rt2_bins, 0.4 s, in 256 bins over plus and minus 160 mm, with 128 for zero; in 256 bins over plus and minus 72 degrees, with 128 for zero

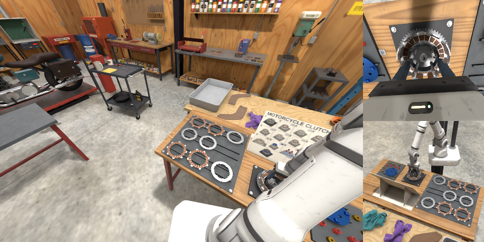R 336 -286 934, -1 0 -100, 39 92 0, 73. Base. Camera 7 163 1584, 73 12 -68, 17 -99 0

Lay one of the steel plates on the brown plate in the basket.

0 132 152 171 128 128 125 87 128 128 128
